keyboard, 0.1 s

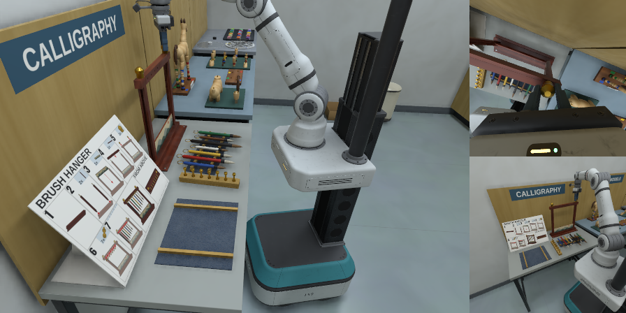R -280 305 1241, 0 100 0, -36 0 93, 29. Base. Camera 687, 1 56 83, 100 -2 0

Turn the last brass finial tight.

> d1 e12 x29
